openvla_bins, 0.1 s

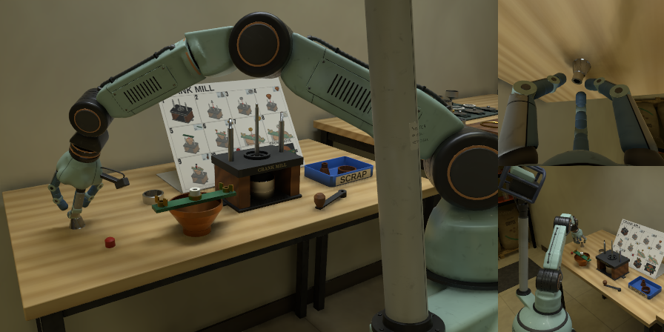R -390 90 957, -38 77 51, -55 26 -80, 27, tips 0 -34 147, 13 8 147, -13 8 146. Base. Camera 431, -1 -95 -31

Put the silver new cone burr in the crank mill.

128 132 129 128 129 128 49 128 128 128 128 128 128 128 128 128 128 128 128
